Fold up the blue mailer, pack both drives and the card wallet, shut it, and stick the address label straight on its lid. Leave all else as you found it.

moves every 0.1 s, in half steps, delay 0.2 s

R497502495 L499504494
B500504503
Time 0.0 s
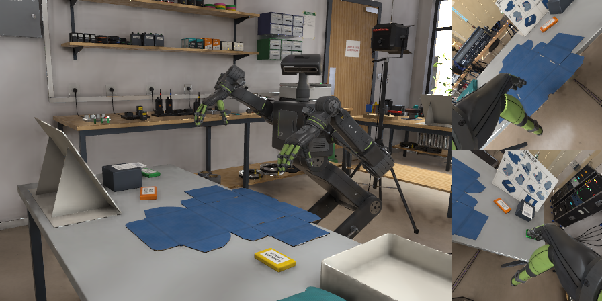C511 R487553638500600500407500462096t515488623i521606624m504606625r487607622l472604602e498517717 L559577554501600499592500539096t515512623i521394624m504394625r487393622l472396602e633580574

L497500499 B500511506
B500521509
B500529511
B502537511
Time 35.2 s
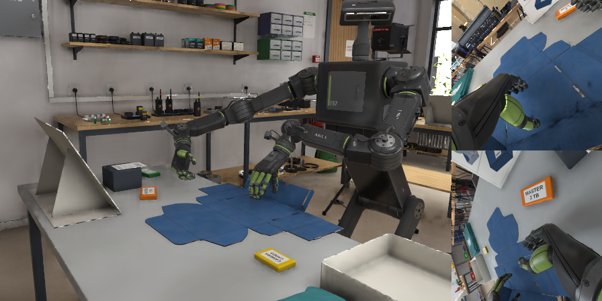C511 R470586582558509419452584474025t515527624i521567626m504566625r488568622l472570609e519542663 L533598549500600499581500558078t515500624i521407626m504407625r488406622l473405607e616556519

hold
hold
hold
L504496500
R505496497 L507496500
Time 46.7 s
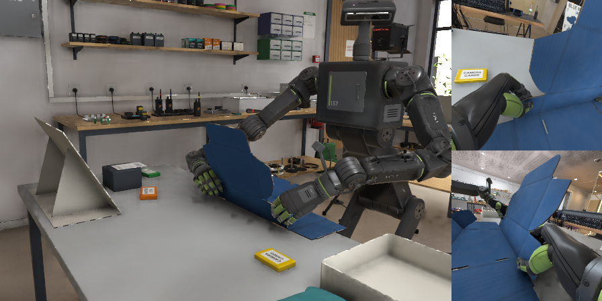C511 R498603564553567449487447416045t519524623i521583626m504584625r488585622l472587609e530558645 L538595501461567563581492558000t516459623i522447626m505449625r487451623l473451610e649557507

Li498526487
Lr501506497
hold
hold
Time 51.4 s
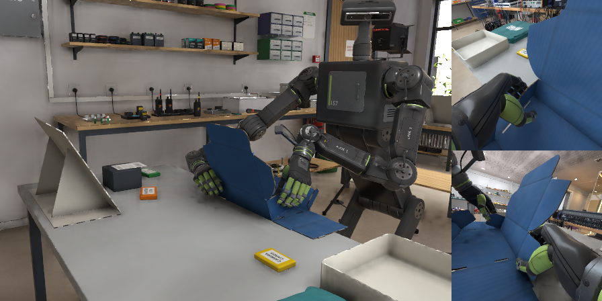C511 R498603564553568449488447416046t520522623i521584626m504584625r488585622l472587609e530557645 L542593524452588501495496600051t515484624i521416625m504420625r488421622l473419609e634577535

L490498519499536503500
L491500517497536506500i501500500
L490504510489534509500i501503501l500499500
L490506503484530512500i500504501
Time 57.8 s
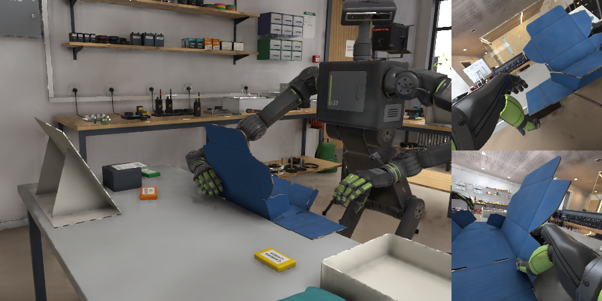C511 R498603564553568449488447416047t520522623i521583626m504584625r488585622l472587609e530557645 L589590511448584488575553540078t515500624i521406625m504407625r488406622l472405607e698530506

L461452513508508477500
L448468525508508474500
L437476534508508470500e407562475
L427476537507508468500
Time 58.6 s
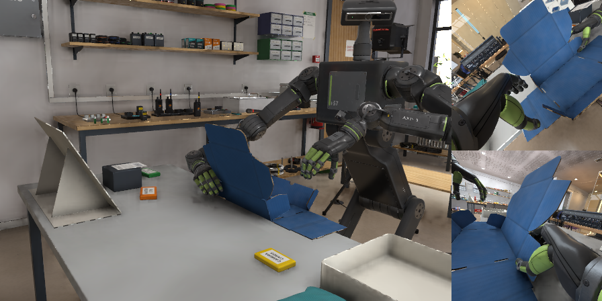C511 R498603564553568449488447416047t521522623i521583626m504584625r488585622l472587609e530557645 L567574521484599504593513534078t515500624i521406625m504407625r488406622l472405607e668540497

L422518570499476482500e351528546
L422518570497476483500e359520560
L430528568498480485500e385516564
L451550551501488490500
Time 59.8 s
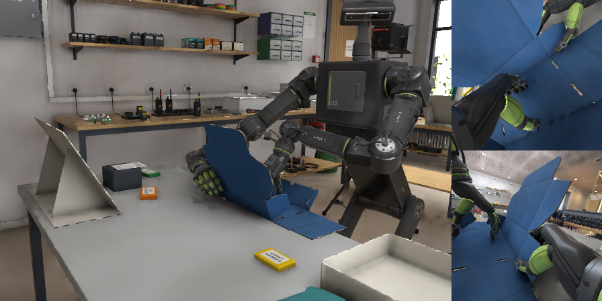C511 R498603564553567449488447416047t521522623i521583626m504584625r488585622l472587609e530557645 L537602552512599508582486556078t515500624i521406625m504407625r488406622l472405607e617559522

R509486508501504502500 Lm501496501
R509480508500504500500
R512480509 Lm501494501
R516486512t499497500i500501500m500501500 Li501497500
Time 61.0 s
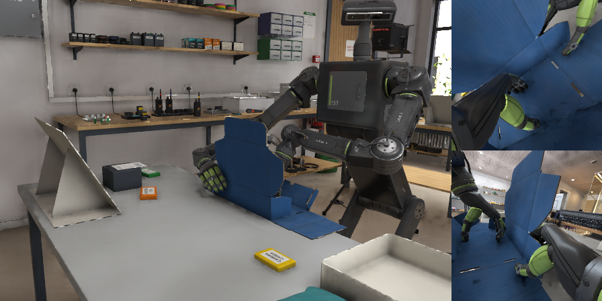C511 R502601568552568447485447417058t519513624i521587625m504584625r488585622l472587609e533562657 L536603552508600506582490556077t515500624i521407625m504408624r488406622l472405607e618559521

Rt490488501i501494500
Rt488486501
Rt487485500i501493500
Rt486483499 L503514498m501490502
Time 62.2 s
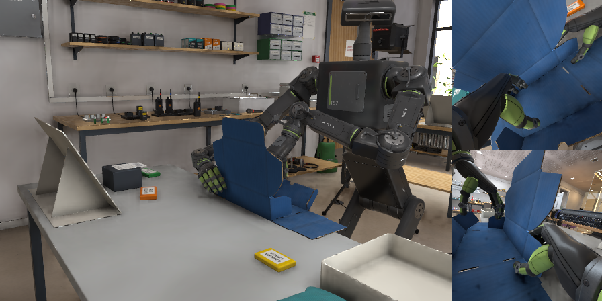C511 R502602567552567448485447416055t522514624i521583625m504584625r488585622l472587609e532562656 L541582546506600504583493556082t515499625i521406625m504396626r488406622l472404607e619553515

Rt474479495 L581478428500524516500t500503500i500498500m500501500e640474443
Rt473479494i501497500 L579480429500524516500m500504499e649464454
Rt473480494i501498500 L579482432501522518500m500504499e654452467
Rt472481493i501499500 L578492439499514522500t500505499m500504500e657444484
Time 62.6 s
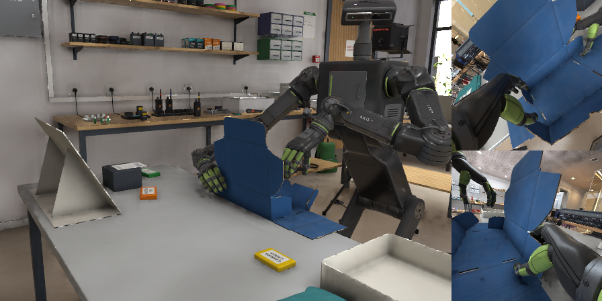C511 R502601567553567448484448416056t520512624i521582625m504584625r488585622l472587609e533562656 L557575531494600503591504542071t515492625i521410626m504400626r488406622l472404607e642548502

Ri501500500 L580508450495500528500t500494500i500503500m500500501
Rt474483494 L578520462495492531500t501484501i500508501m500502501
Rt477485495i502501500 L569524472494490529500t500502500i500499500m500502500
Rt478487495 L561524474493490527500
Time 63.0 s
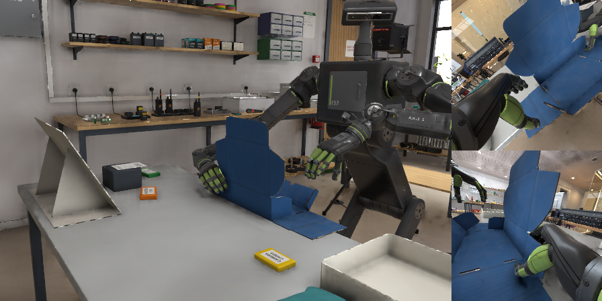C511 R502601567553567448484448416056t519512624i520582625m504584625r488585622l472587609e533562656 L574575518476597501591522536076t515497625i521408626m504403626r488405622l472404607e676536498

Rt482487496i502501501 L551530480493492525500
Rt483487497 L541540488493494520500
Rt483486497 L534548492493492520500e527506519
L528564496491490524500e532554535
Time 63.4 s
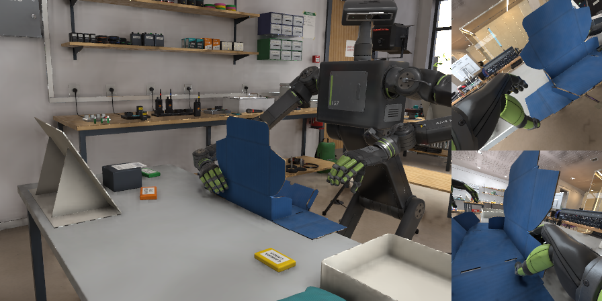C511 R503602567552567448484447416055t519514623i521585626m504584625r488585622l472587609e533562656 L587580513457590494582542539079t515500625i521406626m504406626r488405622l472404607e695523502

Rt484486498i501498500 L527584503490490527500e539598563
Rt485486498 L528596505488488528500e539614584
Rt487485498i501497499 L531600505485486527500e526608589
Rt488485498 L521578509487490521500
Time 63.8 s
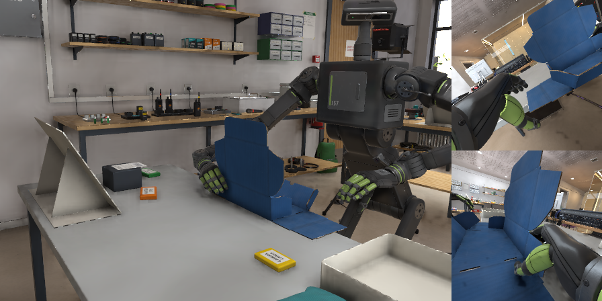C511 R502602567552567448484447416056t521514622i521586626m504584625r488585622l472587609e533562656 L594596512442580484570559541080t515501625i521405626m504406626r488405622l472404607e702533510

Rt489485499 L508536509
Ri500496500
hold
Ri500495500
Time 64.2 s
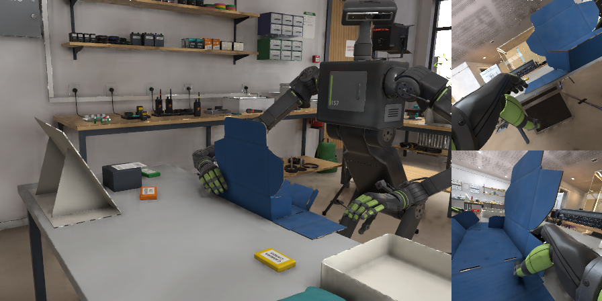C511 R502602567552567448485447417056t522514621i522586625m504584625r488585622l472587609e533562656 L598608513434571476559570540080t515501625i521405626m504406626r488405622l472404607e706550524

hold
Rt489486500 L497500499
Rt490486500i500495501
Rt488486500i500495501 L497500499
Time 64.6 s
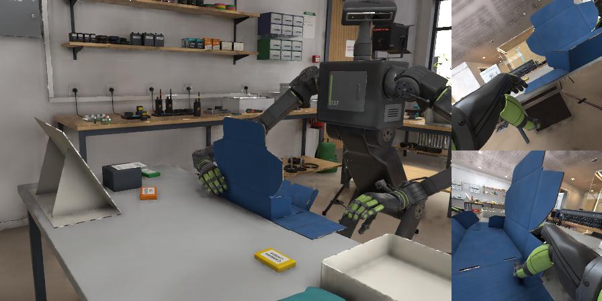C511 R502602567552568448485447417057t522513621i521586625m504584625r488585622l472587609e533562656 L597608513434571476560569540080t515501625i521405626m504406626r488405622l472404607e706550524

Rt488486499i500494500
hold
Rt487487499i501495500
L497504499499500503500
L499534498493500511500
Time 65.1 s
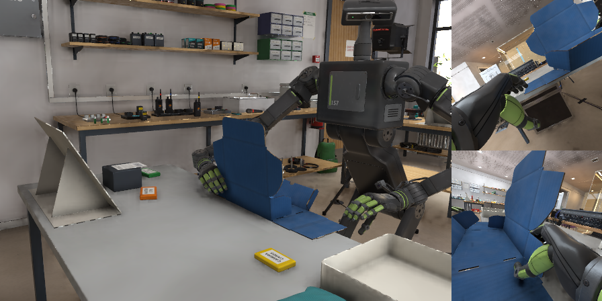C511 R502602567552568448485447416057t522512620i521584625m504584625r488585622l472587609e533562655 L597608513434571476560569540080t515501625i521405626m504406626r488405622l472404607e706550524

Rt487487500 L499564498485502522500
Rt486487500 L495574499483504523500
Ri501496500 L484570493488504519500
L463552480494504510500
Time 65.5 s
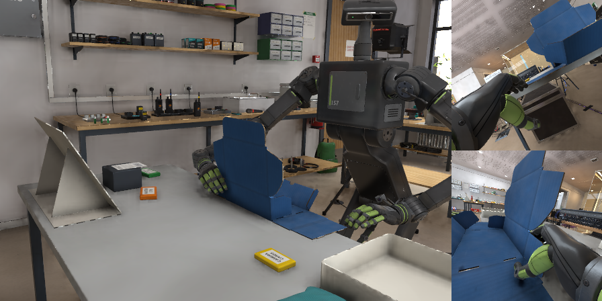C511 R502602567552568448485447416057t521512621i521584626m504584625r488585622l472587609e533562655 L597617513426561472552578534080t515501625i521405626m504406626r488405622l472404607e703557528

L450526469
Rt485487500 L467480475501500497500
L491440492
Rt484488499 L499422503501500495500
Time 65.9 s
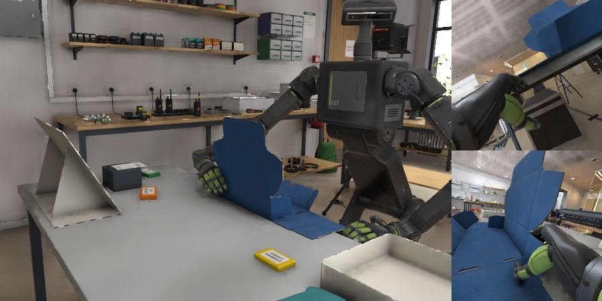C511 R502602567552568448485447416057t521512621i521584626m504584625r488585622l472587609e533562656 L589626508421555472547583530080t515501625i521405626m504406626r488405622l472404607e691567530

L493420508501500495500
L487422517504500495500
Rt484487499 L480426525504500495500t500505500i500495500m500494500r500495500l500496498e525482504
Ri501497499 L475430533503498494500
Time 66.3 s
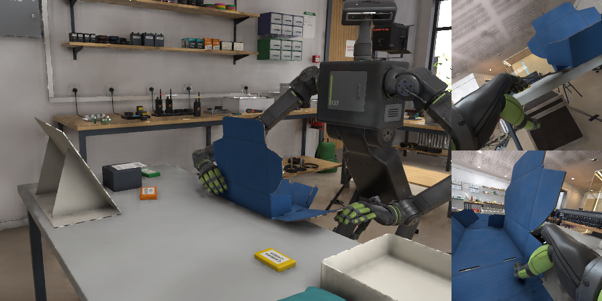C511 R502602567552568448484447416056t521513621i521584626m504584625r488585622l472587609e533562656 L588610509423558472550581531080t515501625i521405626m504406626r488405622l472404607e698560526

L473434541502496492500i500494499
Rt483487499 L469442550501494490500
L467450556503490489500t500505499i500492498m500495500r500494499l500496498
L466460561502480487500i500492498
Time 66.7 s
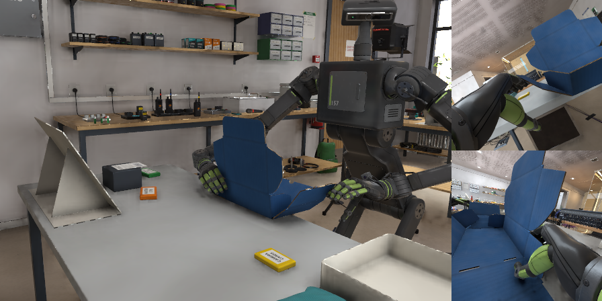C511 R502602567552568448484447416056t521513621i521584625m504584625r488585622l472587609e533562656 L584595516427563472553577535090t515506625i521401626m504401626r488401622l472401605e702558529

Ri501498501 L466474561499472487500r500496500e449570557
Rt482487499 L468484557498468485500i501497499e435578572
L471488549499466487500i501499499
L472492539500466488500i501500500
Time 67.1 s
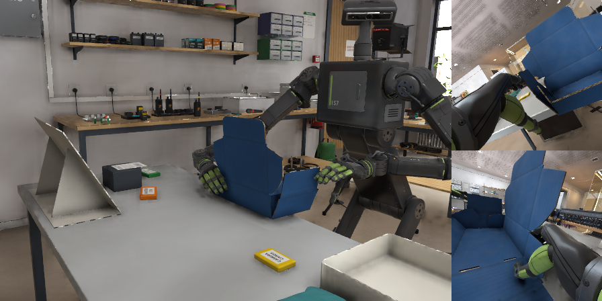C511 R502602567552568448485448416056t521513621i521584625m504584625r488585622l472587609e533562656 L577588529439569461553572545096t515510624i520393624m504396626r488395622l472397603e696569538

Rt482488499 L474492527499466491500t500497501i501504502m500499500r500503500l500502501
L474494515499470491500t500498501i501505502m500502500
Rt481487499 L471494505500478493500i501505502r500502500
L467496491501488495500i500503501e446512515
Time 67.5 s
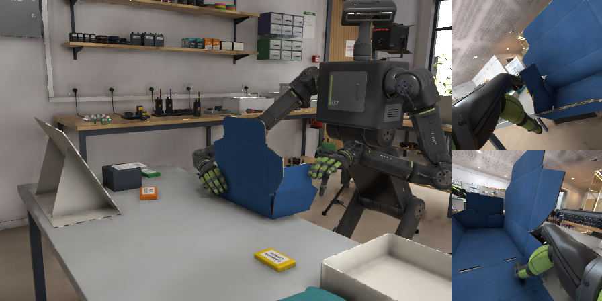C511 R502602567552568448484447416056t520513621i521584626m504584625r488585622l472587609e533562656 L573586536457574448545567559096t515509624i521395624m504396626r488397622l472398604e680583558

Rt481487498 L464496477502496496500t500497500i500504501m500503500r500502500e453506478
L462494471507500496500t500488502i500505501m500502500r500505500l500503502e453504458
Rt481487498 L466492473509500495500t501473503i500512502m500505500e453500453
L477494483t502464502i500516502m500507500e470498471
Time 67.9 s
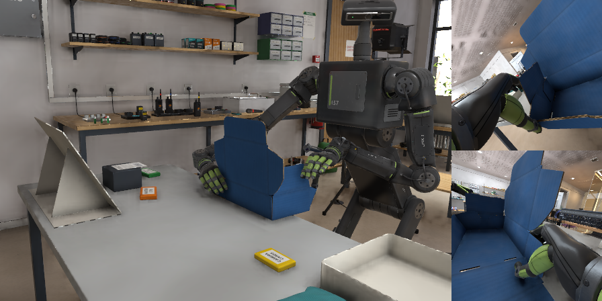C511 R502602567552568448484447416056t520513621i521584626m504584625r488585622l472587609e533562656 L566585534464576446542565563093t514508624i521401626m504399626r488399622l472399604e668587562

Rt480487499 Lt501477502i500510502m500505501
Lt501495499i500502499m500503500r500503500l500503501
Rt480487498i501498500 L499498498500500500500t501509499i500495499m500499500r500504500
Lt500514498i500492498m500497499l500502501
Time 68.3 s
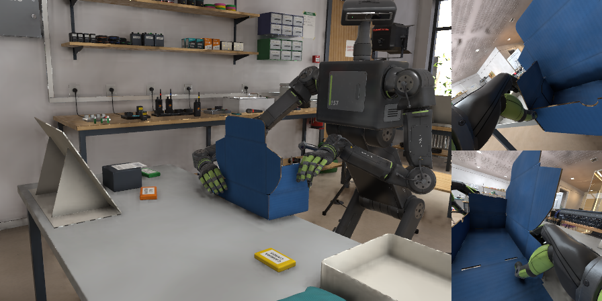C511 R502602567552567448484447417055t520514621i521584626m504584625r488585622l472587609e533562656 L563585532466579449544562565058t514483627i521414629m504405626r488403622l472402606e661587556

Lt500509499i500496499m500499500r500503500l500503501
L497500499t501505499i500498499
Li500499499
Lt501502500r500501500
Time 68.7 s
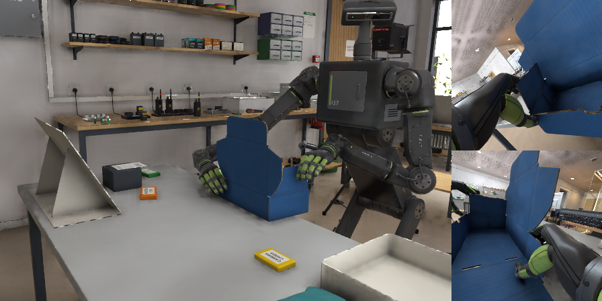C511 R502602567552567448484447416055t519514621i521585625m504584625r488585622l472587609e533562656 L563584531466579449544562566074t514496625i521408627m504404626r488407622l472407607e661587556

Rt480487498 Lr500502500l500500501
R504526502 L496500498t501501500
R504526502500498500500 L494500497i501499500
R504526502502498499500 L493502495t501500500
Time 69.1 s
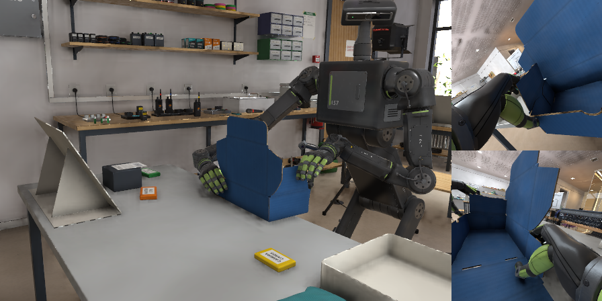C511 R502602567552568448484448416055t519514621i521585625m504584625r488585622l472587609e533562656 L563584532466579449544562565077t514498625i520407626m504404626r488409622l472407608e661587556

R503528501503498498500 L492502493t501500500
R501528502502498499500t480487498 L488504495500512500500
R504526502 L484506500500528500500t502502500i500498500m500501500r500495500l500496499
R504526502i501496500 L482510501499536498500t502495501i500502500r499500500l501500500
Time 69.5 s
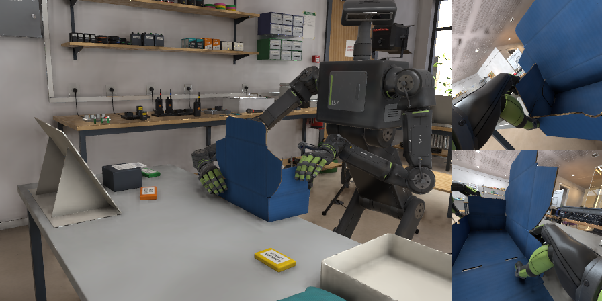C511 R502602567554567449483450415055t519514621i521585625m504584625r488585622l472587609e532561655 L561584531465579449544562565080t513500625i521406626m504404626r488410622l472408608e660587556

L482512501499538498500t503486501i500506500m500503499
L482512505503538498500t502486501l500502501
Rt480487498 L484512512508538493500t502494501i501503501m500501500r500502500
L481510511510530485500t502496500i501503500m500501500r500502500l500502501e494476437
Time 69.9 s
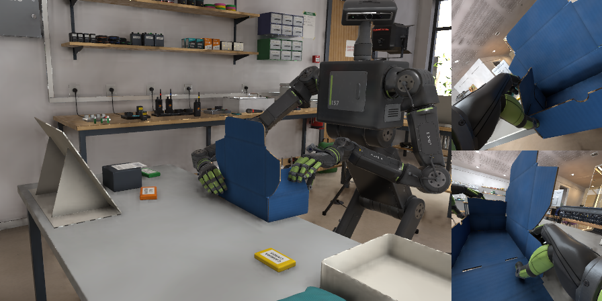C511 R502602567554567449483450415055t519514621i521585625m504584625r488585622l472587609e532561654 L558586532453579460560561551075t513497625i520407625m504407625r487409622l473408608e666584546

L479510507513520474500t503497500
L478512506509512467500i501503500r500502500
Rt479487498 L480512505504508463500t502495500i501503500m500502500r500502500l500502500
Ri501496500 L483514503496506461500t502496500i501502500m500501500r500502500
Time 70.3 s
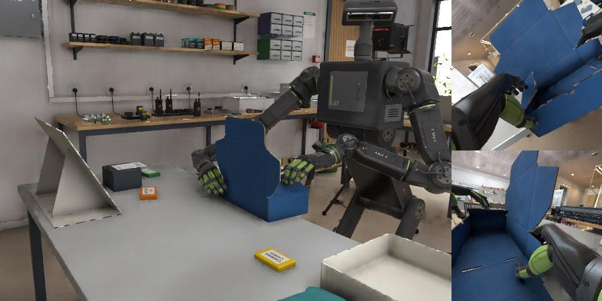C511 R502602567554567449483450415055t519514621i521585625m504584625r488585622l472587609e532561654 L555588534459588475577548542072t513496625i520410625m504408625r487411622l473410609e665579533

L486514499488504463500t502498500i501500500
L490512499490502474500t502499500
L495508499497500486500m500499500
L497508499499500494500t501499500i501499500
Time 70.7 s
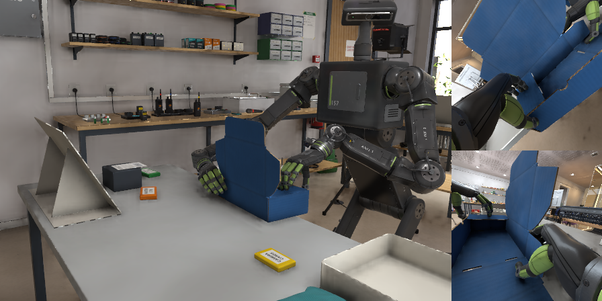C511 R502602567554567449483450415055t519514621i521585625m504584625r488585622l472587609e532561654 L553590534481594472588529538072t514497624i520411625m504409625r487413622l473412609e652577530

hold
hold
Ri501495500 L508506498503510498500t501500500i500499500m500499500r500499500l500499500
L521504497505526497500t500503500i500496500m500497500r500494500l500495499
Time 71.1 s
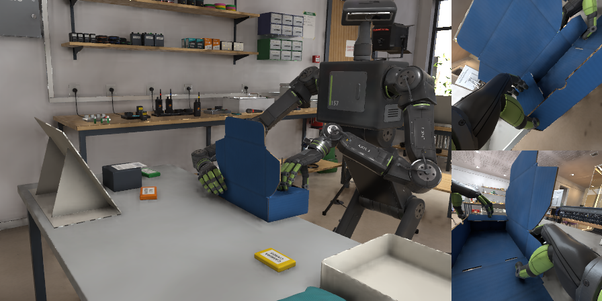C511 R502602567554567449483450415055t519514621i521585625m504584625r488585622l472587609e532561654 L553590534484594471589527537073t515498624i521410625m504408625r487413622l473412609e649577530

Rt478487498 L528504496507536496500t500506500i500495500m500496500r500490500l500494498
L527504494507538496500t500506500i500496500r500491500l500493497
L518504492506538499500i500497500l500495498
L513504490506538499500m501501501
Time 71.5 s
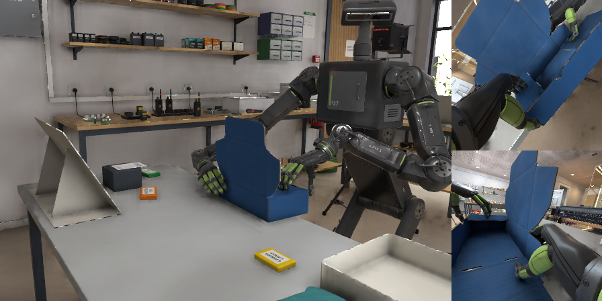C511 R502602567554567449483450415055t519514621i521584625m504584625r488585622l472587609e532561655 L557590534479595477595525519084t515502624i521404625m504402625r487405622l473407608e657573523

L507504489505536497500i500500501
L504506486505538497500m501502501
L501506486506538499500i500502501m501503501
L497506483506538499500m501504501
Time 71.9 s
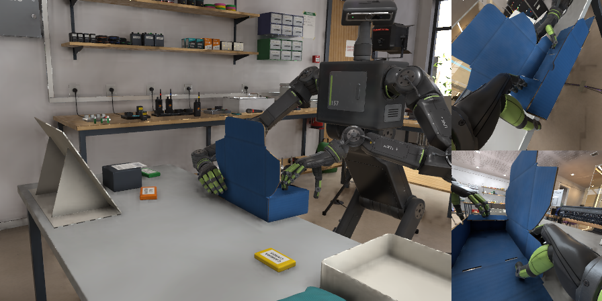C511 R502602567554567449483450415055t519514621i521584625m504584625r488585622l472587609e532561655 L560591532475596487597524493088t515504624i521401625m504400625r487403622l472402606e665563513

L492506482506536499500
L491506480506536499500t500497500r500502500l500502501
L487506482505536497500t500487500i500510499m500512499r500511500l500510504
L480506486505536497500r500511500l500510503
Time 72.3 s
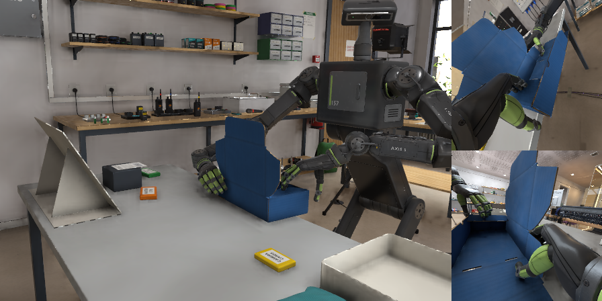C511 R502602567554567449483450415055t519514621i521584625m504584625r488585622l472587609e532561655 L559591529472596499591526467086t515504624i521402626m505403626r487403622l472402606e667552504

Rt477488497 L477506488506538499500t500495500i500509499m499511500r500504500l500506502
L474504492506538499500t500496500i500505500r500505500l500505500
L474504492506538499500t500495500i500506500m499505501r500505500l500505500
L475506493505538497500t500496500i500506500m500505500l500505500
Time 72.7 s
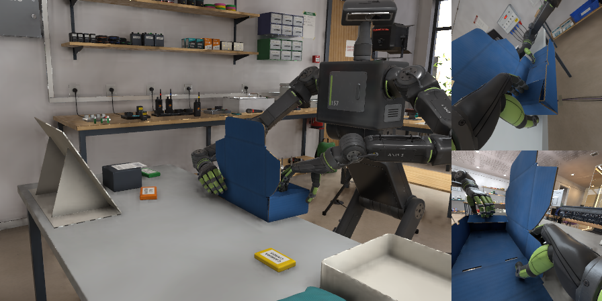C511 R502602567555567449483450415055t518514621i521584625m504584625r488585622l472587609e532561655 L555591527473596511578528444065t515493624i521413625m504413625r487412622l472412609e660548501

L479506496505538497500t500496500i500505500m500499500r500505500l500503500
L480506498504538495500t500495500m500501500r500505500l500503500
L485506497498530492500t500494500i500502500
Ri501496500 L488508500489520488500t500494500i500503500m500504500r500504500l500503500
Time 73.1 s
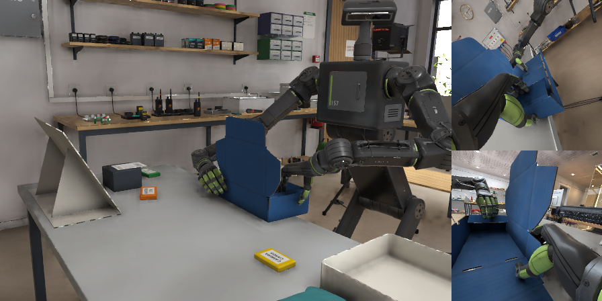C511 R502602567555567449483450415055t518514621i521584625m504584625r488585622l472587609e532561655 L551592526479595522560530426055t515488624i521420625m504416625r487419622l472418609e648550502

L494514501478510482500t500495500i500504500m500504500r500504500l500504500
L496518505470504480500t500495499i500505500m500504500r500504500l500504500
L496522505467500479500t500495499i500505500m500504500r500504500l500504500
L496524505467500479500t500496499i500505500m500504500r500504500l500504500e470476496
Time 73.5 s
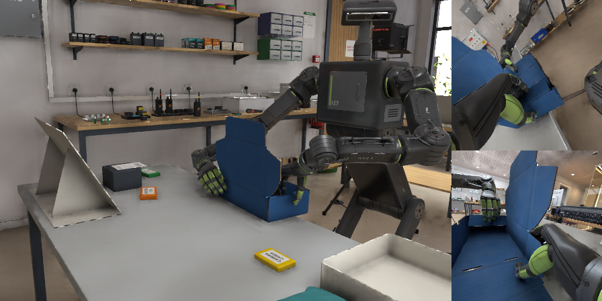C511 R502602567555567449483450415055t518514621i521584625m504584625r488585622l472587609e532561655 L549594526491599514551517416045t515481624i521422625m504420625r487424622l472422609e637548503

L496526505467500479500t500496500m500504500
L496528505467500479500t500496500i500504500m500503500r500503500l500503500
L498520504476500486500t500496500m500503500r500503500l500503500
L498508501t500494499i500504500m500503500r500503500l500503500
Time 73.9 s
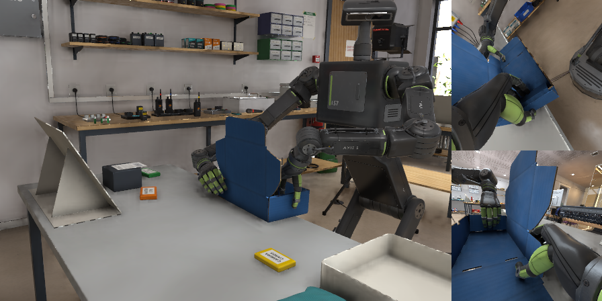C511 R502602567555567449483450415055t518514621i521584625m504584625r488585622l472587609e532561655 L549599526507599489551488415037t515478624i521427625m504425625r487428622l472427609e630543503

Lt500492499i500504500m500503500r500503500l500503500
L501502497t501491498i500505499m500503499
L501502495506500503500t501490498i500505499m500503499r500503500l500502500
L501500495513500506500t501489498i500506499m500503500l500502500
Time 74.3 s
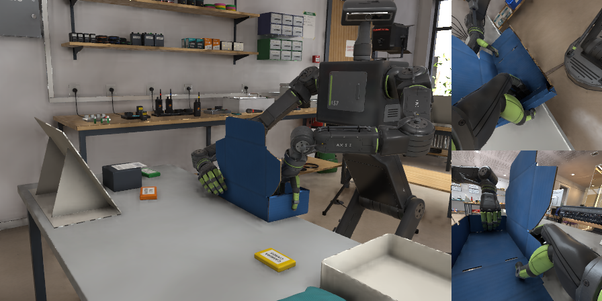C511 R502602567555567449483450415055t518514621i521584625m504584625r488585622l472587609e532561655 L549601526511598482551479416031t515476624i521430625m504428625r487431622l472430609e627542503

Rt476488497 L501500495515500510500i500506499m500503500r500503499
L501500495516500512500t501490498i500507499m500503500r501504499l500502500
L502500496518500511500t501489497i500508498m500503499l500502500
L501500495517500509500t501488497i500508498m500503499l500502500
